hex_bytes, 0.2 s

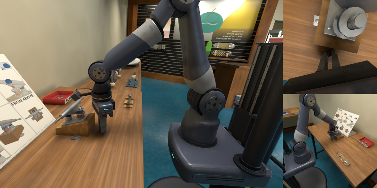R -130 310 458, 0 100 0, -51 0 86, 13. Base. Camera 323, 2 33 94, 100 -7 0

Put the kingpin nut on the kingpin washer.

7FC7FE7D7800800800FFF800800800
